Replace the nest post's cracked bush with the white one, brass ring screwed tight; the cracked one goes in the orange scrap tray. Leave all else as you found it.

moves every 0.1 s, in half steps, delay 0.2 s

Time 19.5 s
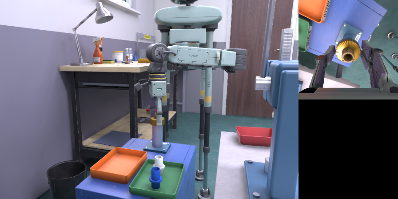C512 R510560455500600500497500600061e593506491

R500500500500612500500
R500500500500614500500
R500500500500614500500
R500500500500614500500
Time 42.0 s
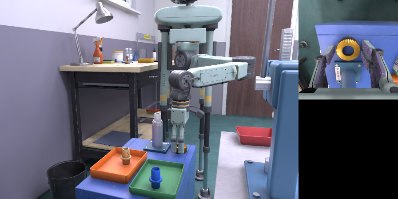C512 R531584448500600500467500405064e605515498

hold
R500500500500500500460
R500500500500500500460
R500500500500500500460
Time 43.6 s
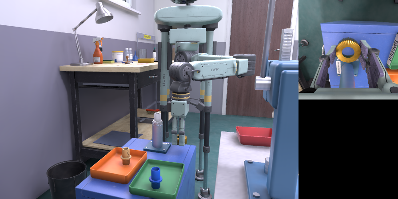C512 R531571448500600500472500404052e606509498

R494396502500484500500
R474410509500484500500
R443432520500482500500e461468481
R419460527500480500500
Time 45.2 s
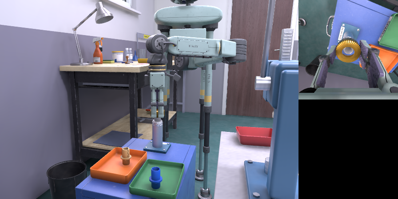C512 R510553455500600500497500400052e592497492

R500526500500502502500
R500516500500516502500
R500506500500534500500
R500504500500568500500
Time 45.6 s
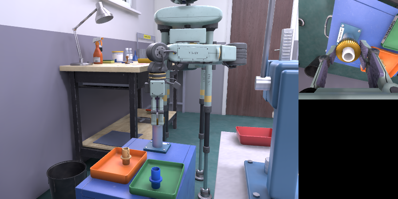C512 R510559455500600500493500400052e593501492

R500504500500598500500e498514498
R500502500500612500500
R500502500498616500500
R500502500498616500500
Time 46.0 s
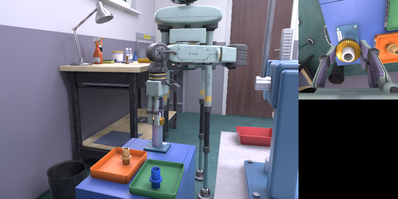C512 R510559455500600500445500417052e593502491

R500502500498618500500
R500502500498618500500
R500502500498618500500e502514500
R500502500498616500500
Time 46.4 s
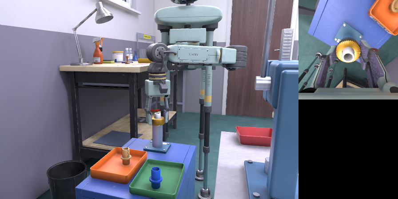C512 R510559455500600500401500485052e593503491

R500502500498616500500
R500502500498616502500
R500502500500616502500
R500502500500616502500
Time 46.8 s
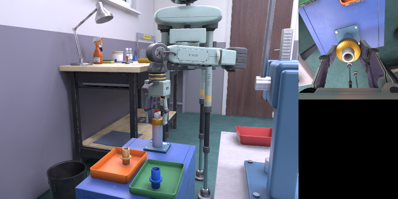C512 R510559455500600500430500571052e593505491

R500502500500616502500
R500502500500616502500
R500502500500616502500
R500502500500616502500e500510500
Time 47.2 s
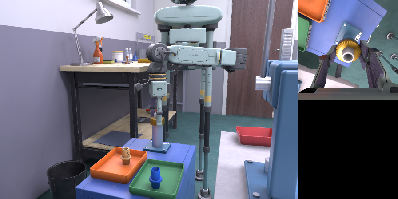C512 R510559455500600500496500600052e593505491

R500502500500616500500
R500502500500616500500
R500502500500616500500
R500500500500618500500
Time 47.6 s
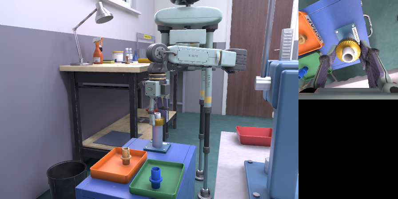C512 R510559455500600500571500571052e593506491

R500500500500608500500
R500500500500572500500
hold
hold
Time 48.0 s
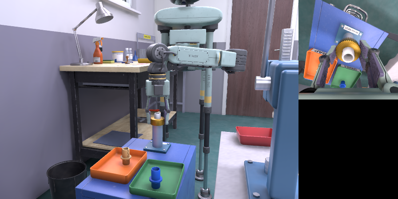C512 R510560455500600500600500500052e593506491

hold
R500500500500496500510
R500500500500486500509
R500500500500448500500
R500500500500410500500
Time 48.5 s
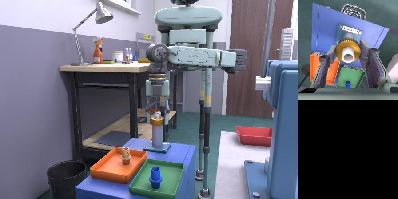C512 R510560455500600500600500495052e593506491

R500500500500388500500
R500500500500384502500
R500500500500384502500
R500498500500384500500e500498500
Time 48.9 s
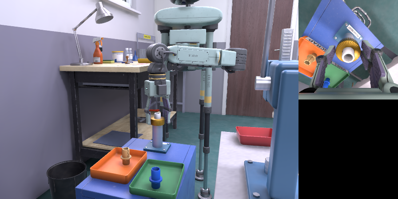C512 R510560455500600500582500557061e593505491

R500498500500384500500
R500500500500384500500
R502502500500384500500
R500500500500384500500
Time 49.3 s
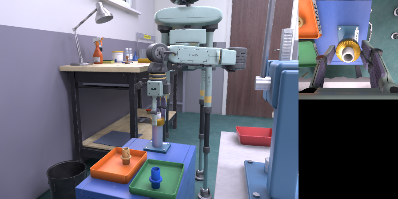C512 R510559455500600500513500599061e593504491

R500500500502384500500
R500500500502386500500
R500500500500382500500e498494500
R500500500498384500500
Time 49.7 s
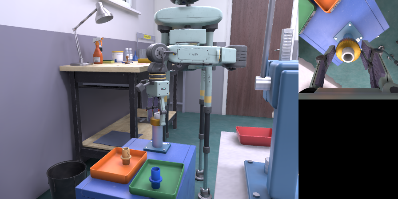C512 R510559455500600500444500583061e593503491

R500500500500384500500
R500500500500384500500
R500500500500382500500
R500500500500382500500e498494500
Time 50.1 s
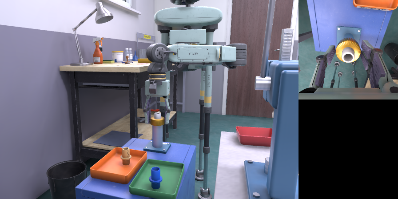C512 R510559455500600500401500514061e593501492

R500500500500382500500
R500500500500384502500
R500500500500384500500
R500500500500390500500
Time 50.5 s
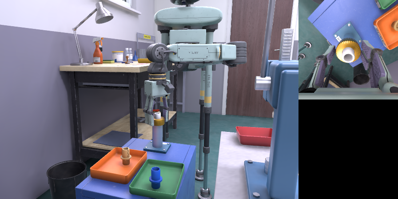C512 R510560455500600500423500436061e593499492

R498500500500432500500
R500498500500472500500
hold
R500500500
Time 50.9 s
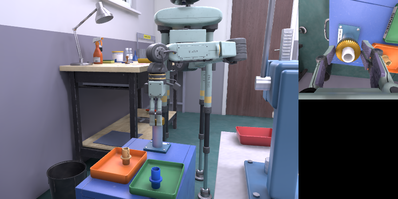C512 R510559455500600500485500401061e592496492

R500502500500500500460
R500502500500502500460
R500500500500508500460
R500500502500520500460
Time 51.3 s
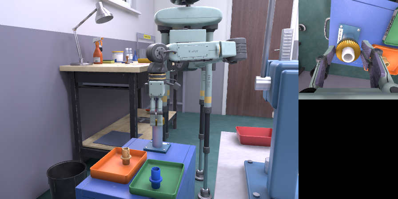C512 R510560455500600500486500401057e592496492

R500500500500536500490
R500500500500568500490
R500500500500598500490e502518498
R500500500500612500500
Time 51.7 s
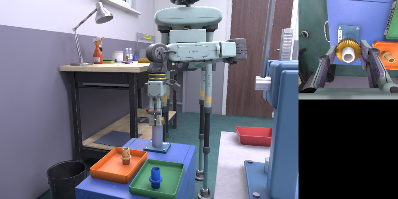C512 R510560455500600500467500406053e592496492

R500500500500616500500
R500500500500616500500
R500500500500618500500
R500500500500618500500
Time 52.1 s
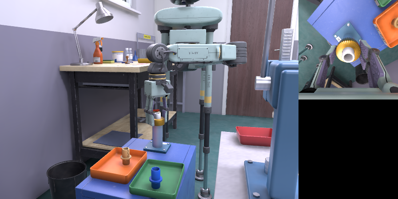C512 R510560455500600500409500458053e593499492

R500500500500618500500
R500500500500616500500
R500500500500614500500e500518498
R500500500500618500500
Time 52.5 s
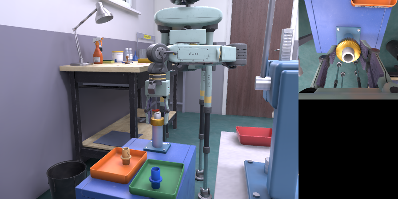C512 R510560455500600500408500539052e593501492

R500500500500614500500
R500500500500616500500
R500500500500616500500
R500500500500618500500
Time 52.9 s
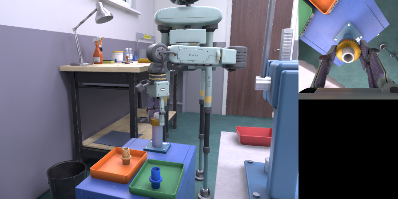C512 R510560455500600500467500594052e593504491

R500500500500614500500
R500500500500614500500
R500500500500616500500
R500500500500616500500
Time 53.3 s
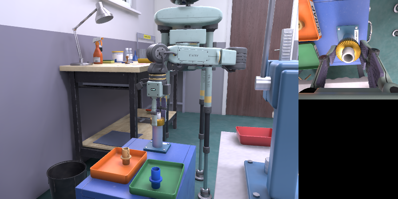C512 R510560455500600500548500588052e593505491

R500500500500616500500e502514500
R500500500500616502500
R500500502500610502500
R500500502500570502500
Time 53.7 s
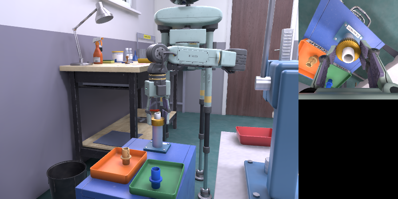C512 R510560455500600500597500523052e593506491

R500500500500526502500
hold
hold
R500500500500496502510
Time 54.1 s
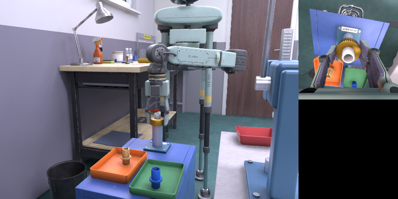C512 R510560455500600500598500482052e592507491

R500500500500486502508
R500500502500448500500
R500500500500410500500
R500500500500388500500
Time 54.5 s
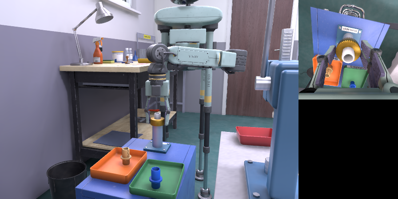C512 R510560455500600500599500489061e593507491

R500500500500384500500
R500500500500384500500
R500500500500384502500e504500502
R500500500500384502500
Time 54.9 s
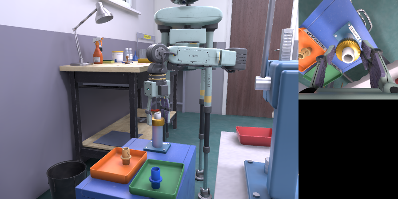C512 R510560455500600500578500563061e593505491

R500500500500384500500
R500498500500386500500
R500500500500386500500
R500500500502382500500e500498500
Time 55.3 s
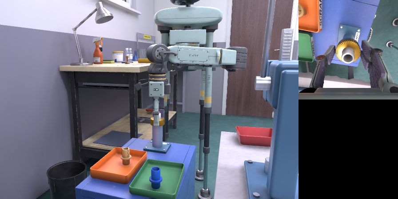C512 R510560455500600500506500600061e593504491

R500500500502384500500
R500500500500384500500
R500500500500382500500
R500500500500384500500
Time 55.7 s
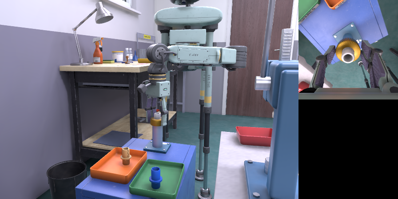C512 R510560455500600500429500571061e593503491

R502500500500384500500e500498500
R500500500500386500500
R500500500500384500500
R500500500500382500500
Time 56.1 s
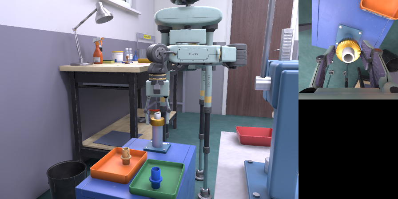C512 R510560455500600500401500486061e593501492

R500500500500384500500
R500500500502384500500
R500500500502390500500
R500500500500430500500
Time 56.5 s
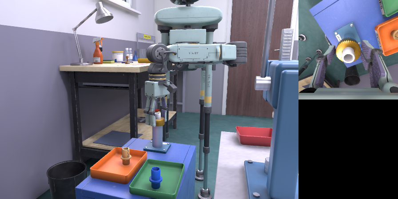C512 R510560455500600500437500423061e593499492

hold
R500500500500496500500
hold
R500500500500500500460
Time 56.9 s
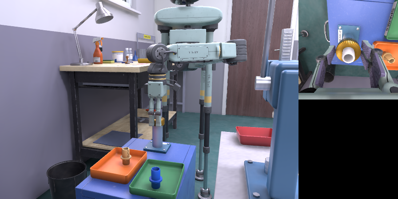C512 R510560455500600500474500404061e593497492

R500500500500502500460
R500500500500508500460
R500500500500520500460
R500500500500536500490
R500500500500568500490
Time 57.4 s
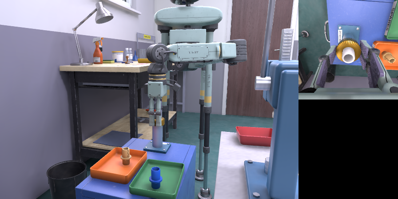C512 R510560455500600500470500405053e593497492

R500500500500598500490
R500500500500612500500e500518498
R500500500500616500500
R500500500500614500500
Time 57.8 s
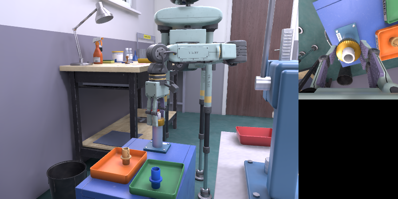C512 R510560455500600500425500434052e593500492

R500500500500616502500
R500500500500616502500
R500500500500618500500
R500500500500618502500
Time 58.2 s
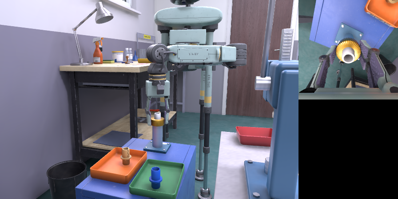C512 R510560455500600500400500501052e593501492

R500500500500616502500
R500500500500616502500
R500500500500614502500e502512500
R500500500500614500500
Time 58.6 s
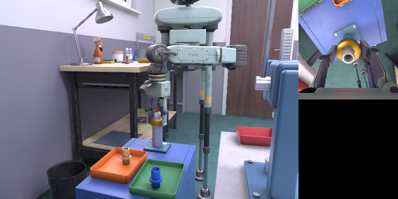C512 R510560455500600500435500576052e593503491

R500500500500614500500
R500500500500614500500
R500500500500616500500
R500500500500614500500
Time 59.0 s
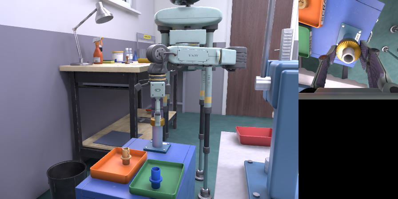C512 R510560455500600500511500599052e593504491

R500500500500614500500e502512500
R500500500500616500500
R500500500500618500500
R500500500500618500500
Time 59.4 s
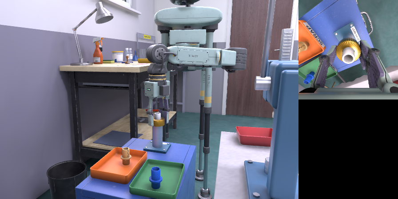C512 R510560455500600500586500550052e593506491

R500500500500610500500
R500500500500568500500
hold
R500500500500504500500
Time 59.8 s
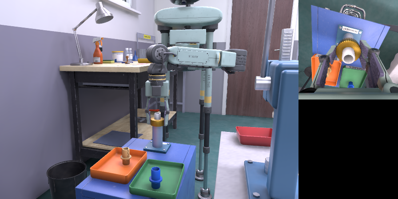C512 R510560455500600500598500481052e593507491

hold
hold
R502500500500496500510
R502500500500486500508
R500500500500448500500
